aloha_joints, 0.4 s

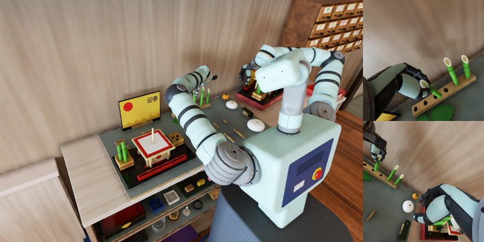R joints 130 88 -93 124 -127 97 -131, 499 -250 1056, 0 0 -100, 96 -27 0, 26, tips 13 20 104, 20 58 105, 5 59 105. L joints 115 28 -91 70 -126 70 -115, 659 -59 945, 2 -21 -98, -100 -9 -1, 6, tips 13 -30 104, 21 -50 105, 5 -49 105. Torso joints 163. Base. Camera -178 592 1584, 65 -44 -62, -53 -85 5
[2.015, 0.493, -1.594, 1.217, -2.197, 1.217, -2.004, 0.08, 0.013, -0.030, 0.104, 0.021, -0.050, 0.105, 0.005, -0.049, 0.105, 2.266, 1.536, -1.623, 2.158, -2.214, 1.689, -2.283, 0.32, 0.013, 0.020, 0.104, 0.020, 0.058, 0.105, 0.005, 0.059, 0.105, 0.163, 0.000, 0.000, 0.000]

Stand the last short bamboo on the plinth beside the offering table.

[2.168, 0.501, -1.751, 1.383, -2.286, 1.682, -1.498, 0.00, 0.014, -0.042, 0.100, 0.019, -0.044, 0.103, 0.005, -0.043, 0.103, 2.265, 1.536, -1.624, 2.156, -2.215, 1.688, -2.283, 0.32, 0.013, 0.020, 0.104, 0.020, 0.058, 0.106, 0.005, 0.059, 0.105, 0.163, 0.000, 0.000, 0.000]
